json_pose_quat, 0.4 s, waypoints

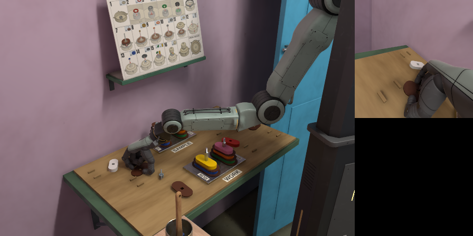R 228 618 10, -11 11 -99, 71 71 0, 24, tips 22 26 129, 22 85 131, 7 52 89, -13 48 80. Base. Camera -804 756 777, 85 -25 -46, -29 -96 -2
{"arm": {"position": [0.228, 0.618, 0.010], "rotation": [0.073, -0.380, -0.922, -0.029], "gripper": 0.024, "thumb": [0.022, 0.026, 0.129], "index": [0.022, 0.085, 0.131], "middle": [0.007, 0.052, 0.089], "ring": [-0.013, 0.048, 0.080]}, "base": [0.000, 0.000, 0.000]}

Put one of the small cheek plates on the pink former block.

{"arm": {"position": [0.228, 0.617, 0.014], "rotation": [0.073, -0.378, -0.922, -0.030], "gripper": 0.009, "thumb": [0.023, 0.039, 0.125], "index": [0.024, 0.072, 0.125], "middle": [0.008, 0.052, 0.084], "ring": [-0.013, 0.048, 0.074]}, "base": [0.000, 0.000, -0.001]}
